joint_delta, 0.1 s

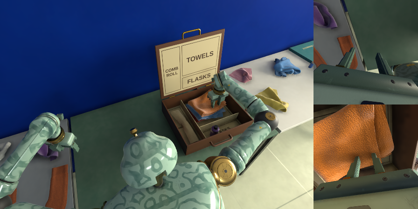R joints 134 77 -111 90 -128 117 -27, 511 -523 85, 1 -7 -100, -1 -100 7, 33. L joints 134 62 -85 113 160 -137 77, 477 296 214, 10 0 -100, -49 -87 -5, 59. Torso joints 156. Base. Camera -30 48 924, 62 -22 -75, -38 -92 -5

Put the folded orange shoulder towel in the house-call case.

R497499500499502496502503 B500500500
